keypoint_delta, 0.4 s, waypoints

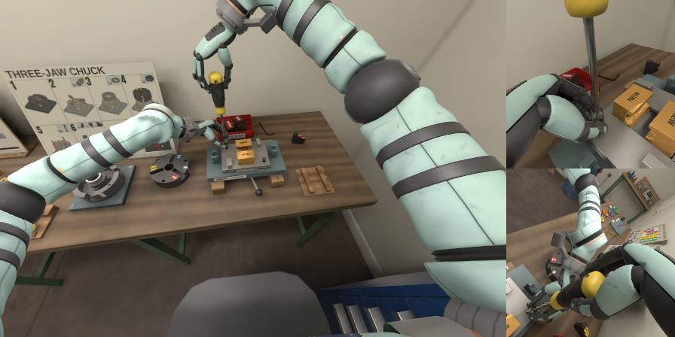R -83 202 391, 0 100 0, -95 1 -30, 25, tips 13 19 104, 20 57 105, 5 57 105. L -87 390 393, 61 79 -12, -20 0 -98, 9, tips 13 -29 105, 20 -50 105, 5 -50 105. Base. Camera 492, 1 80 60, 100 -2 0

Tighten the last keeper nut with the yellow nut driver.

R500503500485499495514499504t502521494i498488496m499489496 L503502501501500508497501491t500492497i499505499m500504499 B500500500
